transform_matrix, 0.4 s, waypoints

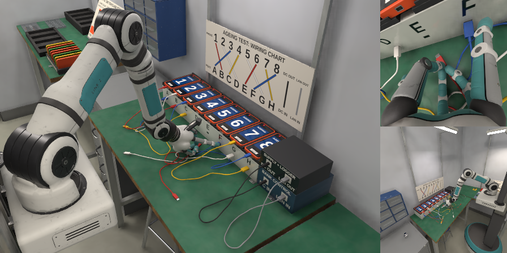R 619 282 16, 70 14 -70, -64 -31 -70, 1, tips 0 -8 143, 95 -31 143, 8 7 144, -6 4 142, -89 -29 145. Base. Camera 34 -646 861, 43 71 -57, 85 -52 -1
matrix: 0.310 -0.643 0.700 0.619 -0.942 -0.307 0.136 0.282 0.127 -0.702 -0.701 0.016; gripper: 0.001; thumb: 0.000 -0.008 0.143; index: 0.095 -0.031 0.143; middle: 0.008 0.007 0.144; ring: -0.006 0.004 0.142; little: -0.089 -0.029 0.145
base: 0.000 0.000 0.000

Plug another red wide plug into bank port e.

matrix: 0.309 -0.643 0.700 0.618 -0.942 -0.306 0.135 0.282 0.127 -0.702 -0.701 0.018; gripper: 0.000; thumb: 0.000 -0.007 0.142; index: 0.101 -0.033 0.140; middle: 0.005 0.007 0.143; ring: -0.004 0.006 0.143
